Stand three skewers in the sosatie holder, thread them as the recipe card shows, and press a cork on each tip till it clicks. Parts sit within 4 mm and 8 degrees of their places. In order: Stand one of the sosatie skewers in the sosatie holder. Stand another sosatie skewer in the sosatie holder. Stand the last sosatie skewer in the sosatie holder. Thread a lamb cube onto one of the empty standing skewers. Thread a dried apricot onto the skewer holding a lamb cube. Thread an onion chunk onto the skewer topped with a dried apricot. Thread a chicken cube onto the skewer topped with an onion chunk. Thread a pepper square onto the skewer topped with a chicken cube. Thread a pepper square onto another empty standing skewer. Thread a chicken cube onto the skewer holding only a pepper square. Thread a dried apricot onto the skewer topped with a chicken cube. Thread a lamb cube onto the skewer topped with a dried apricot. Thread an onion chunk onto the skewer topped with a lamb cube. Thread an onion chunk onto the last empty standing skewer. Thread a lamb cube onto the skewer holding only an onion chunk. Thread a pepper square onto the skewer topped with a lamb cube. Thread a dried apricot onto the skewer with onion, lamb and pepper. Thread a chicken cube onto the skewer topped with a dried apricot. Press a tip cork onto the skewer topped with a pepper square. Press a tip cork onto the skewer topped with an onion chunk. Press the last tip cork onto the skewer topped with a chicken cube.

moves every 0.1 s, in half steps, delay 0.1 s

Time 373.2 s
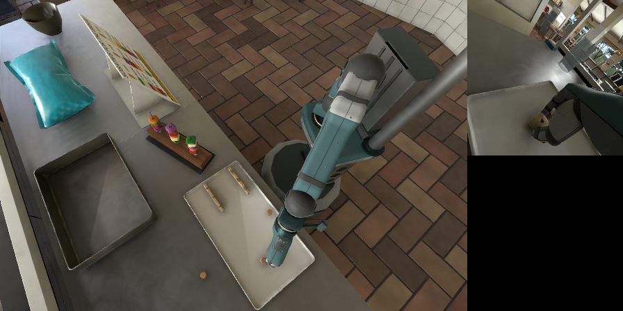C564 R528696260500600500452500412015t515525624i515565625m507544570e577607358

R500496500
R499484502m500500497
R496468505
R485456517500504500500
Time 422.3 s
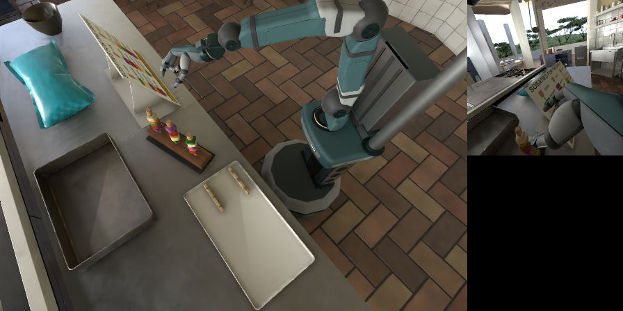C564 R444638386444562446431500572032t516514624i515579626m507544574e583597395

done
